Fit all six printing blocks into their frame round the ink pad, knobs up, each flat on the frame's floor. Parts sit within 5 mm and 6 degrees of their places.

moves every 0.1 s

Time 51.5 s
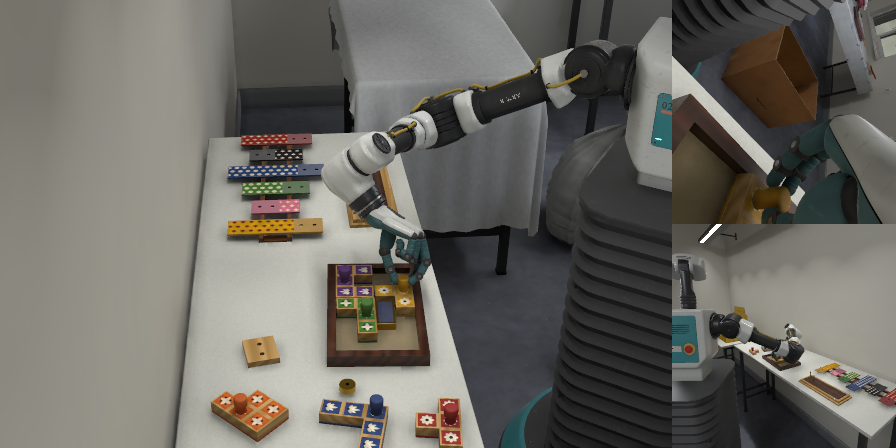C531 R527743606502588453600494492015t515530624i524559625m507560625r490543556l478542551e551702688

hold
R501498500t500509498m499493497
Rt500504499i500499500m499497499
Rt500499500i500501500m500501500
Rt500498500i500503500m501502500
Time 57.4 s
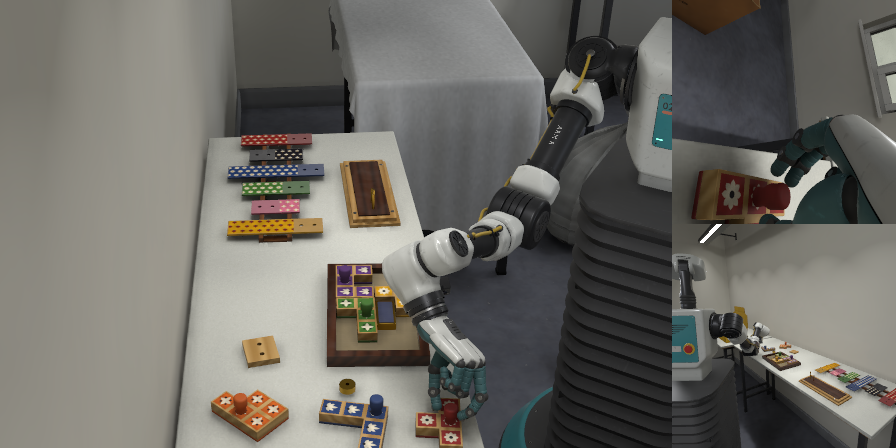C531 R540745521482588455585491448029t515525624i524570625m506568625r490540566l478539559e579713611

Rt500504500i500496500m500495500
Rt500504500i500496500m500495500
Rt500504500i500496500m500495500
Rt500504500i500496500m500495500
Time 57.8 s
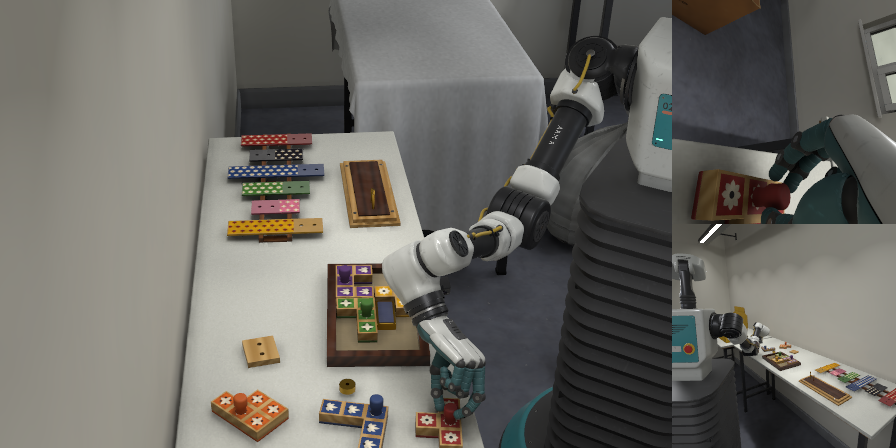C531 R540745521482588455585491448019t515530624i524565625m506563625r490540566l478539559e579713611

Rt500504500i500496500m500501500
Rt500499500i500496501
Ri500496500
Rt500505499i499499499m500497499
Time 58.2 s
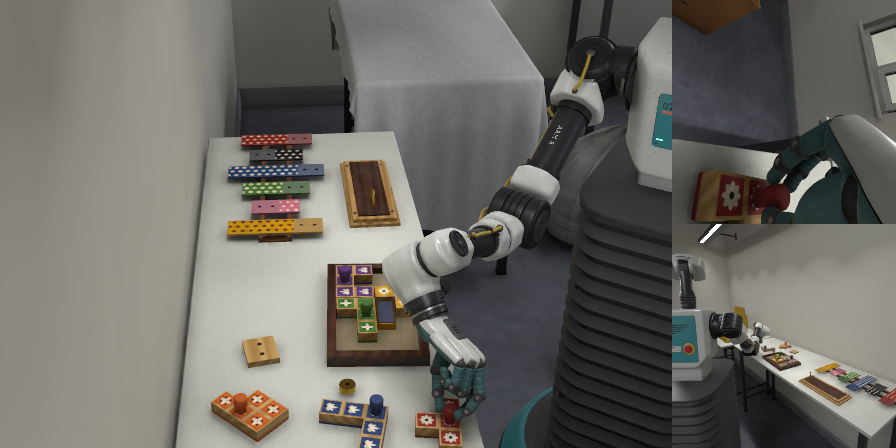C531 R540745521482588455585491448018t515529625i524561626m506564625r490540566l478539559e579713611

Rt501511497i499498498m500494498r500500498l501500498
Rr500500497
Ri500496499m500495498l501501497
Rt501509498m500494498r500500497
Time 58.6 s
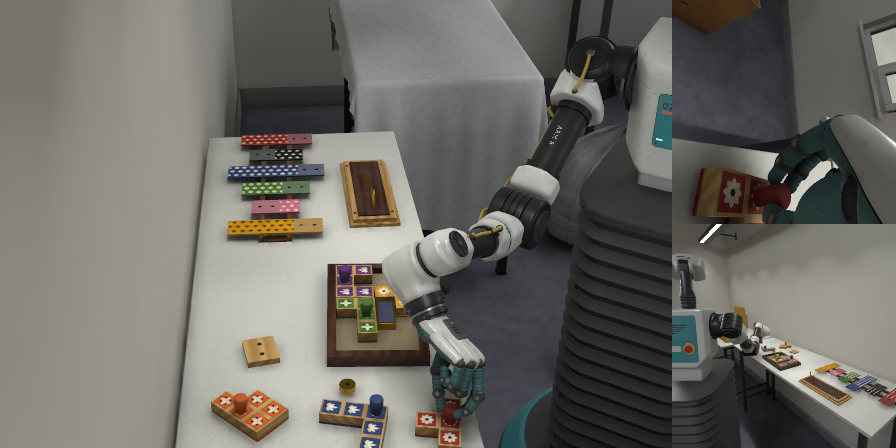C531 R540745521482588455585491448015t515532624i524562625m506563625r490540563l479540557e579713611

Ri499495499r500500497l501500498
R501493500l500500498
R501485500i499496499r500500497l500500498
R501474502
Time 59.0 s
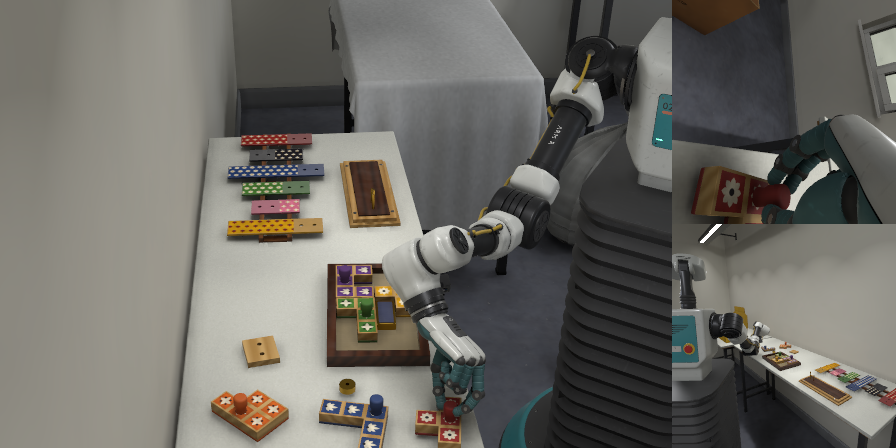C531 R540743521482588455585491448015t515532624i523561625m506562625r490540560l479540554e579713610

R500464506t500510497r500501497l500501498
R497462516t500512497m500494498l500501498
R494466529500499500500t500513496i499495498r500501498l500501498
R492477540t500514495i499494498m500493497r500501499
